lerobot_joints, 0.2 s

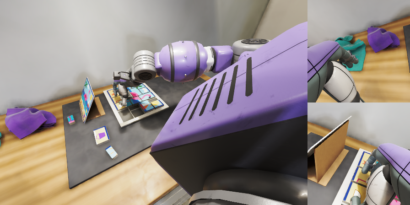R joints -18 87 44 122 53 -53 78, 497 -372 59, 18 27 -95, 87 -49 3, 31, tips 16 15 107, 16 78 107, 7 44 74, -10 41 66. L joints 121 14 -64 113 57 -115 82, 484 -32 206, 0 0 -100, -100 0 0, 96, tips 15 12 123, 21 -106 124, 4 -106 125, -13 -107 122. Torso joints 314. Base. Head -61 40. Camera 157 -74 404, 38 -67 -64, -87 -49 0
{"right_j1.pos": -18.0, "right_j2.pos": 87.2, "right_j3.pos": 44.1, "right_j4.pos": 122.3, "right_j5.pos": 53.3, "right_j6.pos": -52.9, "right_j7.pos": 78.2, "right_grip.pos": 32, "right_thumb_x.pos": 16.0, "right_thumb_y.pos": 15.2, "right_thumb_z.pos": 107.3, "right_index_x.pos": 16.0, "right_index_y.pos": 78.0, "right_index_z.pos": 107.4, "right_middle_x.pos": 6.5, "right_middle_y.pos": 43.6, "right_middle_z.pos": 74.0, "right_ring_x.pos": -9.7, "right_ring_y.pos": 40.6, "right_ring_z.pos": 65.9, "left_j1.pos": 120.9, "left_j2.pos": 14.4, "left_j3.pos": -63.6, "left_j4.pos": 112.9, "left_j5.pos": 56.9, "left_j6.pos": -115.1, "left_j7.pos": 81.7, "left_grip.pos": 100, "left_thumb_x.pos": 15.1, "left_thumb_y.pos": 12.0, "left_thumb_z.pos": 123.1, "left_index_x.pos": 21.1, "left_index_y.pos": -105.7, "left_index_z.pos": 124.2, "left_middle_x.pos": 4.0, "left_middle_y.pos": -106.2, "left_middle_z.pos": 125.3, "left_ring_x.pos": -12.5, "left_ring_y.pos": -106.9, "left_ring_z.pos": 121.6, "t1.pos": 314.0, "forward.pos": 0.0, "left.pos": 0.0, "turn_left.pos": 0.0, "pan.pos": -60.7, "tilt.pos": 40.0}

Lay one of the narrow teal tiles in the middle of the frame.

{"right_j1.pos": -14.8, "right_j2.pos": 96.0, "right_j3.pos": 46.2, "right_j4.pos": 121.7, "right_j5.pos": 58.8, "right_j6.pos": -57.8, "right_j7.pos": 81.1, "right_grip.pos": 32, "right_thumb_x.pos": 15.1, "right_thumb_y.pos": 15.6, "right_thumb_z.pos": 107.2, "right_index_x.pos": 15.4, "right_index_y.pos": 77.7, "right_index_z.pos": 107.4, "right_middle_x.pos": 6.6, "right_middle_y.pos": 43.6, "right_middle_z.pos": 74.1, "right_ring_x.pos": -9.7, "right_ring_y.pos": 40.6, "right_ring_z.pos": 66.0, "left_j1.pos": 120.9, "left_j2.pos": 14.4, "left_j3.pos": -63.6, "left_j4.pos": 112.9, "left_j5.pos": 56.9, "left_j6.pos": -115.1, "left_j7.pos": 81.7, "left_grip.pos": 100, "left_thumb_x.pos": 15.1, "left_thumb_y.pos": 12.0, "left_thumb_z.pos": 123.1, "left_index_x.pos": 21.1, "left_index_y.pos": -105.7, "left_index_z.pos": 124.2, "left_middle_x.pos": 4.0, "left_middle_y.pos": -106.2, "left_middle_z.pos": 125.3, "left_ring_x.pos": -12.5, "left_ring_y.pos": -106.9, "left_ring_z.pos": 121.6, "t1.pos": 314.0, "forward.pos": 0.0, "left.pos": 0.0, "turn_left.pos": 0.0, "pan.pos": -60.6, "tilt.pos": 40.0}
